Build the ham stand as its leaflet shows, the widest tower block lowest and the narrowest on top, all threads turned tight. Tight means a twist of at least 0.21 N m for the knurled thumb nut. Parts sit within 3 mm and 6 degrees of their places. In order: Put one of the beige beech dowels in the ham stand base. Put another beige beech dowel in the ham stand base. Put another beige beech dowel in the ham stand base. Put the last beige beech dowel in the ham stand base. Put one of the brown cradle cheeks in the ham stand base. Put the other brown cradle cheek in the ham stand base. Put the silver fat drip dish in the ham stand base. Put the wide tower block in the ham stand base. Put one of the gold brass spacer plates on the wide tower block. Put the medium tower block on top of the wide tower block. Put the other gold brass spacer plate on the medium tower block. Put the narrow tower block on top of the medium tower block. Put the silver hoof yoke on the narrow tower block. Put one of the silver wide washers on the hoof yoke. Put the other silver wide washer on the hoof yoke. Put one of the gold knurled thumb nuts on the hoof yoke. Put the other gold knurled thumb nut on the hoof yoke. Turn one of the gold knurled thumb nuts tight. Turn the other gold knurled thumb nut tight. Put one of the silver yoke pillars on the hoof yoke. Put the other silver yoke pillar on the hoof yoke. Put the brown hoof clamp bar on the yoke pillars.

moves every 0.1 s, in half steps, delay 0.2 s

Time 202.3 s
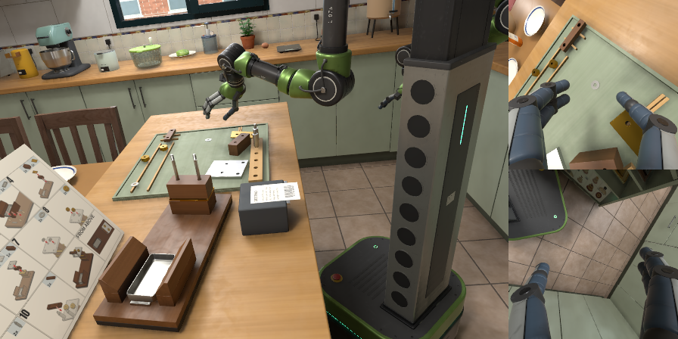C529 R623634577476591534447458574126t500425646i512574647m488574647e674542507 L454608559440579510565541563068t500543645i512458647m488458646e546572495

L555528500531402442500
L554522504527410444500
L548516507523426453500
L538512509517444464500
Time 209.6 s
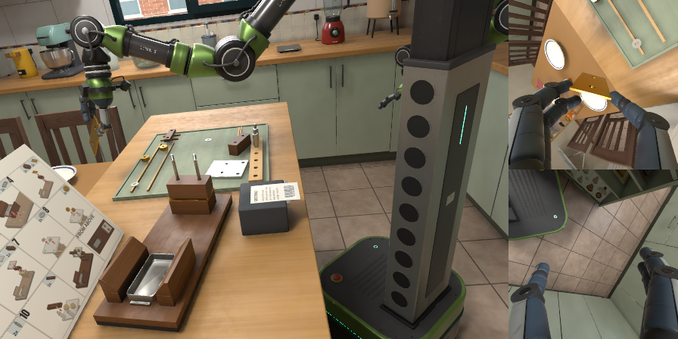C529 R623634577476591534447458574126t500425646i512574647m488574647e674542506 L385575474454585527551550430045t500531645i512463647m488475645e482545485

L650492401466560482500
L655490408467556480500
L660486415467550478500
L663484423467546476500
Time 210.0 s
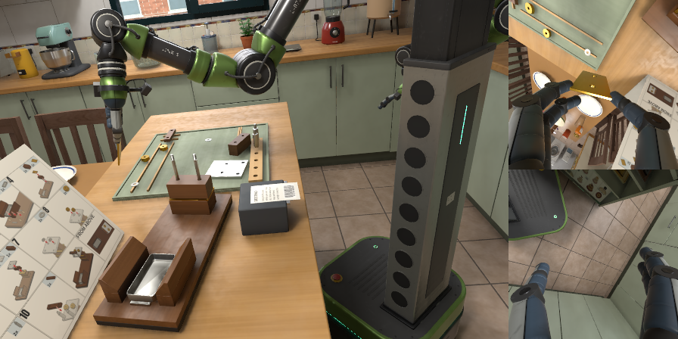C529 R623634577476591534447458574126t500425646i512574647m488574647e674542506 L407575457470592524526533409045t500532645i512463647m488475645e493553480

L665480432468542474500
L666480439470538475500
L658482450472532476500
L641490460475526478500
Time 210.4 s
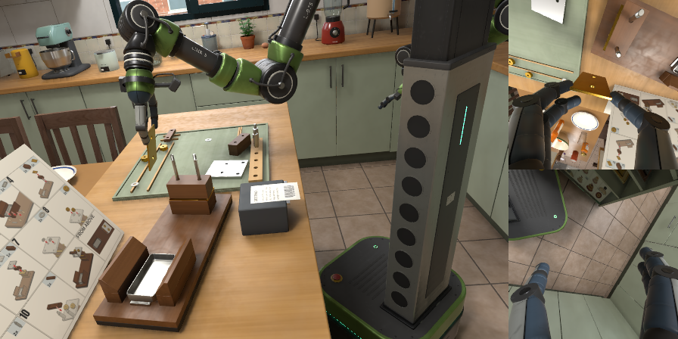C529 R623634577476591534447458574126t500425646i512574647m488574647e674542506 L428573445484597515508517402045t500532645i512463647m488475645e505561479

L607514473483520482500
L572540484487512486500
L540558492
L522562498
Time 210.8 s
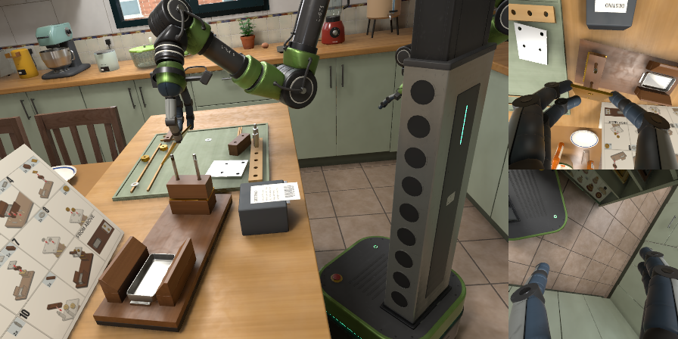C529 R623634577476591534447458574126t500425646i512574647m488574647e674542507 L452572437497600503493502400045t500532645i512463647m488475645e517566481

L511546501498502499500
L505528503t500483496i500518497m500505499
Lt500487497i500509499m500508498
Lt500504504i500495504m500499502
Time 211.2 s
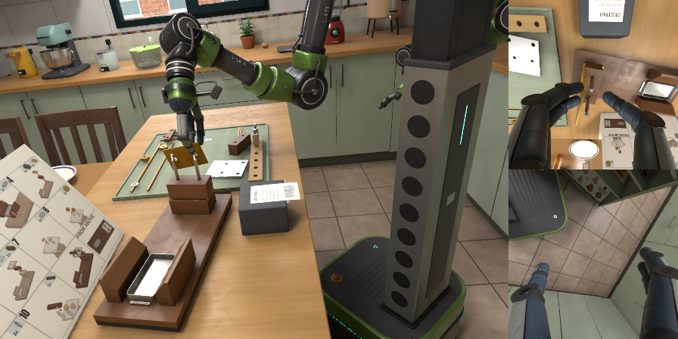C529 R623634577476591534447458574126t500425646i512574647m488574647e674542507 L455580436500600500491500400028t500522643i512478644m488475645e525569484

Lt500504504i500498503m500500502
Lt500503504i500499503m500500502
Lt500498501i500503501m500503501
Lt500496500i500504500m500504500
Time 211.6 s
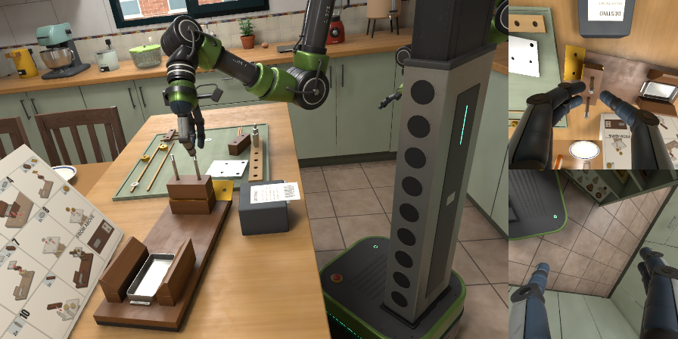C529 R623634577476591534447458574126t500425646i512574647m488574647e674542507 L455582436499600500491500400022t500518644i512481646m488478646e525569484

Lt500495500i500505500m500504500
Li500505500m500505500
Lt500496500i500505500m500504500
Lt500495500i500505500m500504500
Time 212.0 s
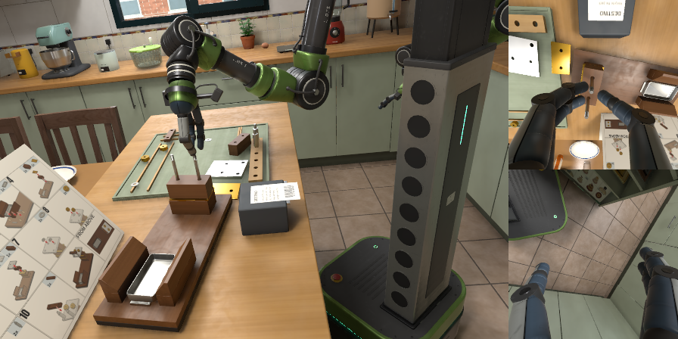C529 R623634577476591534447458574126t500425646i512574647m488574647e674542507 L455582436499600500491500400015t500515645i512485646m488481646e525569484

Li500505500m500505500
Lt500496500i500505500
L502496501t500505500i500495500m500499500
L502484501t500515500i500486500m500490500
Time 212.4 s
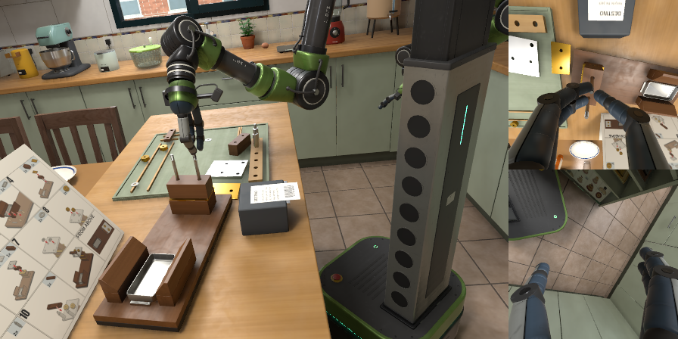C529 R623634577476591534447458574126t500425646i512574647m488574647e674542507 L455582436499600500491500400003t500509645i512491647m488487646e525569484

L502470501t500523500i500477500m500481500
L502458501t500526500i500474500m500477500
L502454501t500528500i500473500m500473500
L502464501t500528500i500471500m500471500
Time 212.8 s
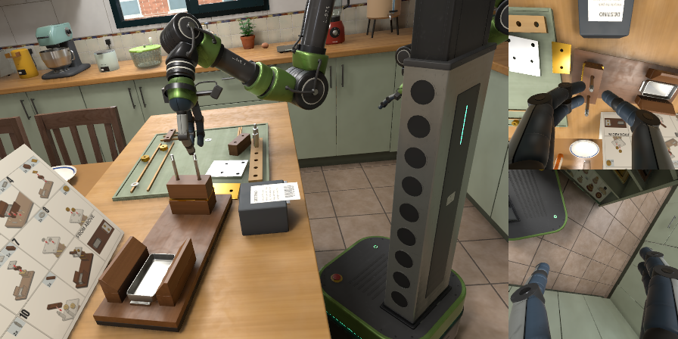C529 R623634577476591534447458574126t500425646i512574647m488574647e674542507 L455580436499600500491500400032t500525646i512477647m488476647e525569484

Lt500526500i500473500m500473500
hold
hold
hold
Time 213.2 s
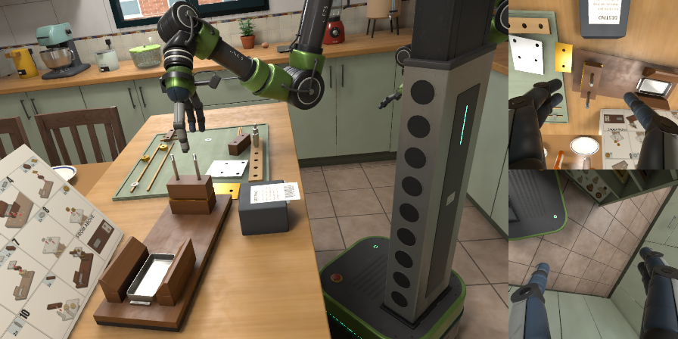C529 R623634577476591534447458574126t500425646i512574647m488574647e674542507 L455575436499600500491500400097t500558646i512443647m488444647e522568483

hold
hold
Lm500499500
hold
L503498504
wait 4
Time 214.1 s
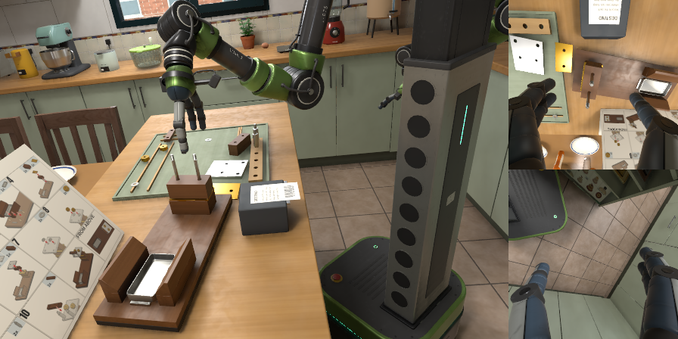C529 R623634577476591534447458574126t500425646i512574647m488574647e674542507 L455574436499600500491500400108t500563646i512438647m488438647e522568483

L502498501 B497502500
B493506500
B487511500
B480516501
B474521501
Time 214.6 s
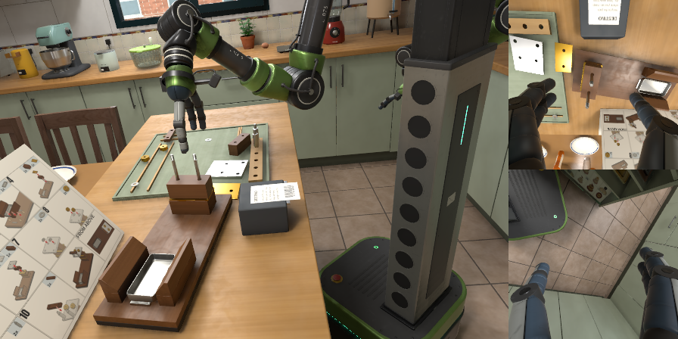C529 R623634576476591534447458574126t500425646i512574647m488574647e674542505 L456574436499600500491500400108t500563646i512438647m488438647e522568481

B469526501
B464530501
B459534501
B455537501
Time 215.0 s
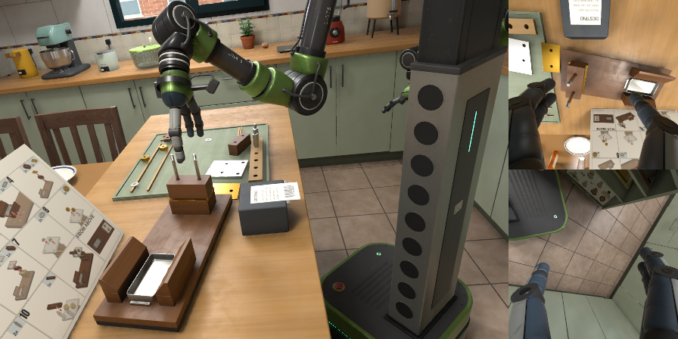C529 R623634563476591534447458574126t500425646i512574647m488574647e674542492 L456574422499600500491500400108t500563646i512438647m488438647e522568468

B452540502
B448543502
B446545502
B444547501
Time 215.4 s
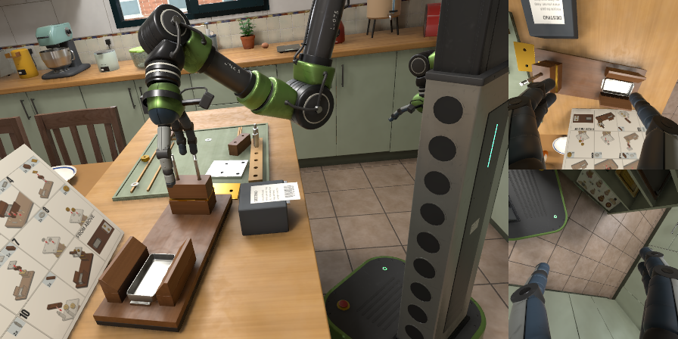C529 R622634540475591534447458574126t500425646i512574647m488574647e673542469 L455574398499600500491500400108t500563646i512438647m488438647e521568445

B442548501
B441548502
B441548502
B442548502
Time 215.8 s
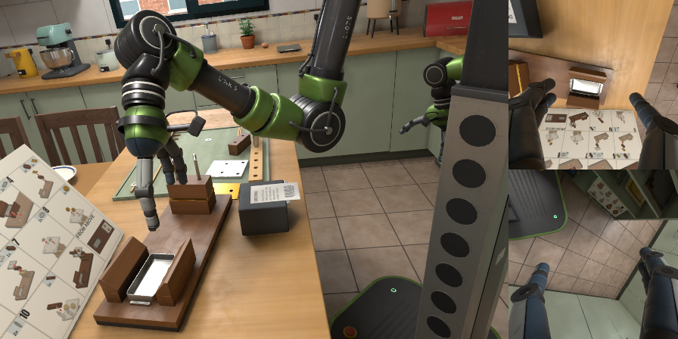C529 R622634510475591534447458573126t500425646i512574647m488574647e673542440 L455574367499600500492500400108t500563646i512438647m488438647e521568414

B443547501
B445545502
B447544502
B450541502
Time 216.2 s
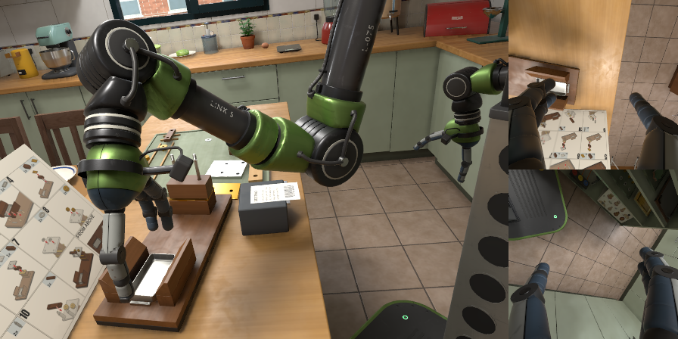C529 R621634478475591534446458573126t500425646i512574647m488574647e673542409 L455574335499600500492500400108t500563646i512438647m488438647e521568383

B454538501
B458535501
B463531501
B468527501
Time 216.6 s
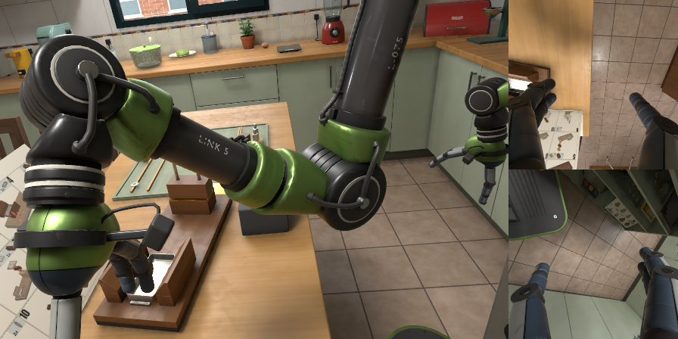C529 R621634451475591534446458573126t500425646i512574647m488574647e673542382 L456574307499600500493500400108t500563646i512438647m488438647e521568355

B473522501
B478518501
B484513500
B490508500
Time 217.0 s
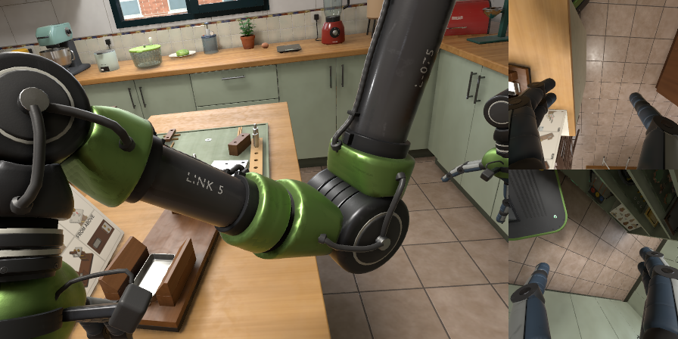C529 R620634433475591534446458572126t500425646i512574647m488574647e672542364 L456574289499600500493500400108t500563646i512438647m488438647e521568337

hold
hold
hold
hold
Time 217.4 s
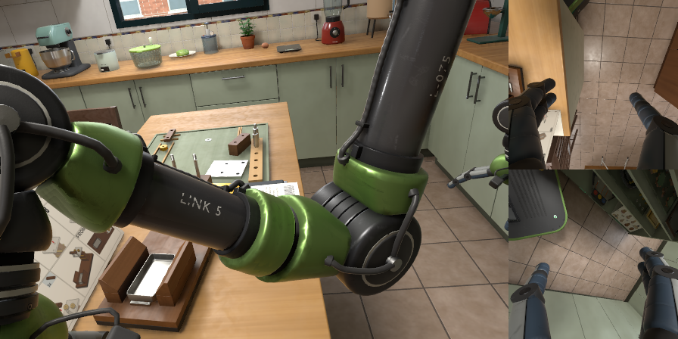C529 R620634427475591534446458572126t500425646i512574647m488574647e672542358 L456574282499600500493500400108t500563646i512438647m488438647e521568331

hold
hold
hold
hold
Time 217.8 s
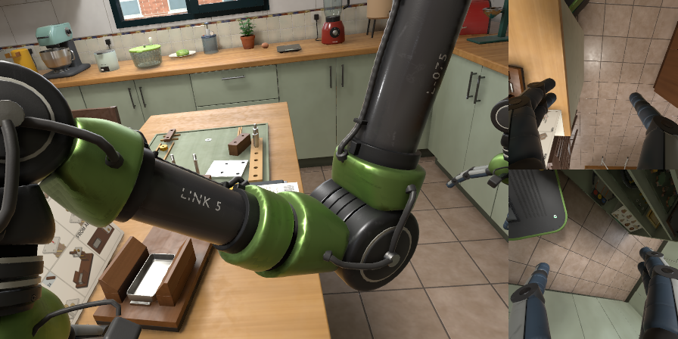C529 R620634428475591534446458573126t500425646i512574647m488574647e673542359 L456574283499600500493500400108t500563646i512438647m488438647e521568331

hold
L500498504
L486500513503498504500
L468502526506498510500
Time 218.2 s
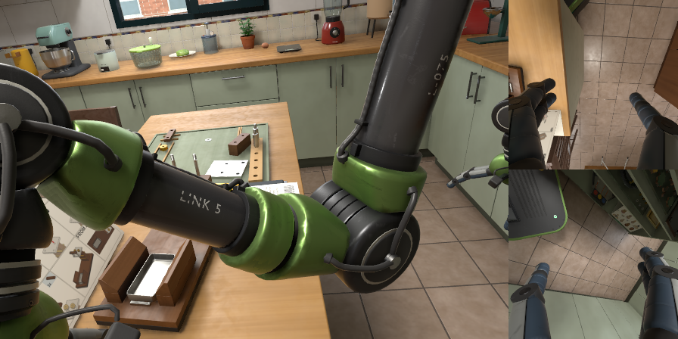C529 R620634428475591534446458573126t500425646i512574647m488574647e673542359 L456574283499600500493500400108t500563646i512438647m488438647e521568331

L440506550513496518500
L417506571518494525500
L397506595524492531500
L387506610528488533500
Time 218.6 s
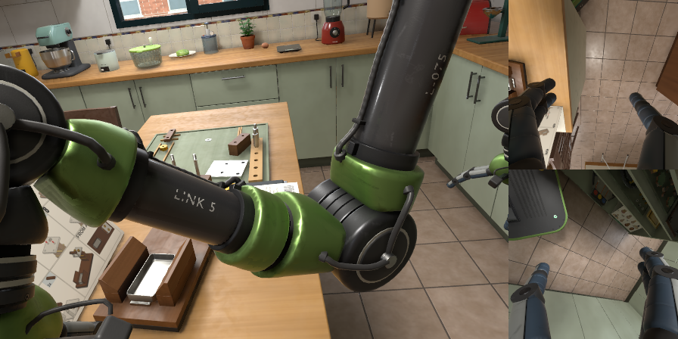C529 R620634428475591534446458573126t500425646i512574647m488574647e673542359 L452575286496600503494502400108t500563646i512438647m488438647e520568331

L388504622531486532500
L389500629533486531500
L394496636537484529500
L400494642541484526500
